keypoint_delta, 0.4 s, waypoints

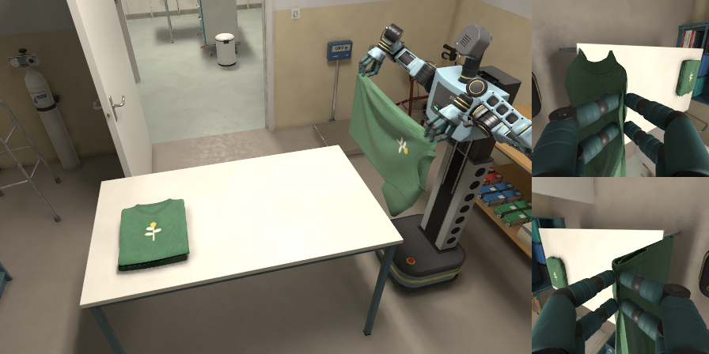R 462 774 1753, -54 83 -13, 81 56 19, 1, tips 18 -11 129, 19 6 127, -19 8 129, -19 -9 129. L 596 775 1177, -54 83 -13, -81 -56 -19, 2, tips 18 11 130, 19 -7 128, -19 -8 128, -19 10 130. Base. Camera 1215, -1 63 78, 100 2 0

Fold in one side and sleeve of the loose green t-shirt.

R474566494532522506527513505t500519489i500474482m500472482r500530480 L474566494532522506527513505t500479489i500528482m500528482r500469480 B500500500
